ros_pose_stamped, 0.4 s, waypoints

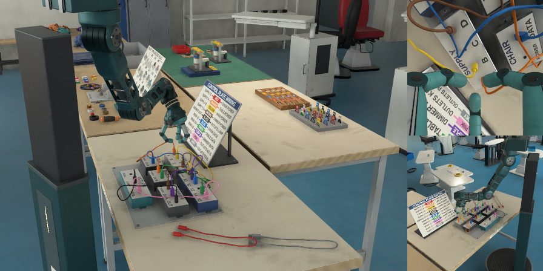R 472 136 943, 0 -2 -100, -15 99 -2, 28, tips 0 -22 136, 19 11 136, -19 11 136. Base. Camera -681 -1389 1744, 60 70 -37, 76 -65 0
pose: {position: {x: 0.4722, y: 0.1362, z: 0.9427}, orientation: {x: 0.076, y: -0.997, z: 0.009, w: 0.003}}
gripper: {position: 0.0278}
thumb: {thumb_x: 0.0000, thumb_y: -0.0224, thumb_z: 0.1360}
index: {index_x: 0.0189, index_y: 0.0109, index_z: 0.1363}
middle: {middle_x: -0.0194, middle_y: 0.0112, middle_z: 0.1361}
base: {forward: 0.0000, left: 0.0000, turn_left: 0.000}

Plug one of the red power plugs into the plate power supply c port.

pose: {position: {x: 0.4695, y: 0.0613, z: 0.9678}, orientation: {x: 0.057, y: -0.997, z: -0.024, w: 0.043}}
gripper: {position: 0.0275}
thumb: {thumb_x: 0.0000, thumb_y: -0.0225, thumb_z: 0.1359}
index: {index_x: 0.0198, index_y: 0.0113, index_z: 0.1364}
middle: {middle_x: -0.0194, middle_y: 0.0115, middle_z: 0.1361}
